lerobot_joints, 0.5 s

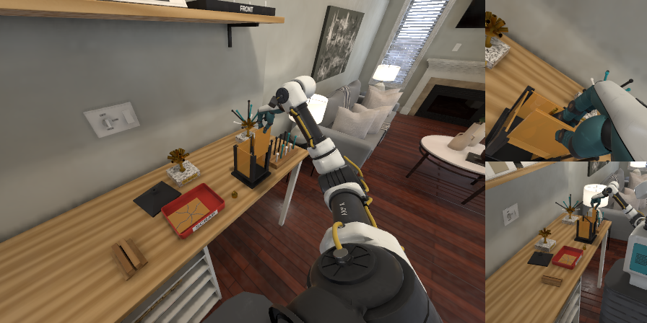R joints 41 58 94 62 -90 2, 509 -509 297, 9 2 -100, 99 6 10, 0, tips 15 40 124, 24 51 126, 7 53 125, -10 43 56, -22 42 51. Torso joints 410. Base. Head -37 38. Camera 64 -58 625, 62 -47 -62, -61 -80 0
{"j1.pos": 40.6, "j2.pos": 58.5, "j3.pos": 94.5, "j4.pos": 61.5, "j5.pos": -89.8, "j6.pos": 1.6, "grip.pos": 0, "thumb_x.pos": 15.1, "thumb_y.pos": 40.3, "thumb_z.pos": 123.8, "index_x.pos": 24.1, "index_y.pos": 51.5, "index_z.pos": 125.9, "middle_x.pos": 6.7, "middle_y.pos": 53.2, "middle_z.pos": 124.6, "ring_x.pos": -9.9, "ring_y.pos": 43.1, "ring_z.pos": 55.8, "little_x.pos": -21.8, "little_y.pos": 41.9, "little_z.pos": 50.7, "t1.pos": 410.4, "forward.pos": 0.0, "left.pos": 0.0, "turn_left.pos": 0.0, "pan.pos": -37.2, "tilt.pos": 38.1}

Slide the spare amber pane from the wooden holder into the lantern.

{"j1.pos": 22.6, "j2.pos": 61.6, "j3.pos": 96.5, "j4.pos": 63.0, "j5.pos": -72.6, "j6.pos": 2.7, "grip.pos": 0, "thumb_x.pos": 24.8, "thumb_y.pos": 87.4, "thumb_z.pos": 90.8, "index_x.pos": 15.2, "index_y.pos": 22.4, "index_z.pos": 108.9, "middle_x.pos": 4.5, "middle_y.pos": 31.0, "middle_z.pos": 109.6, "ring_x.pos": -10.2, "ring_y.pos": 42.5, "ring_z.pos": 56.0, "little_x.pos": -21.4, "little_y.pos": 41.9, "little_z.pos": 50.6, "t1.pos": 410.3, "forward.pos": 0.0, "left.pos": 0.1, "turn_left.pos": 0.0, "pan.pos": -37.2, "tilt.pos": 38.1}
